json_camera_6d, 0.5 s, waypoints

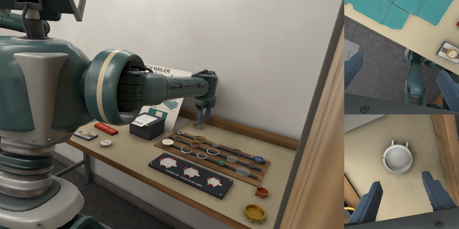R 152 26 1145, -7 93 37, 65 -24 72, 60. L -526 -150 993, -7 93 37, 95 17 -25, 110. Base. Camera 486, 7 -93 -37
{"right": {"position": [0.152, 0.026, 1.145], "rotation": [-0.757, -0.289, 0.586, 0.649, -0.239, 0.722], "gripper": 0.060}, "left": {"position": [-0.526, -0.150, 0.993], "rotation": [0.299, -0.333, 0.894, 0.952, 0.171, -0.255], "gripper": 0.110}, "base": [0.000, 0.000, 0.000]}

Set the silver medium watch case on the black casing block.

{"right": {"position": [0.130, 0.045, 1.172], "rotation": [-0.840, -0.248, 0.483, 0.539, -0.278, 0.795], "gripper": 0.057}, "left": {"position": [-0.527, -0.150, 0.993], "rotation": [0.299, -0.333, 0.894, 0.952, 0.170, -0.255], "gripper": 0.110}, "base": [0.000, 0.000, 0.000]}
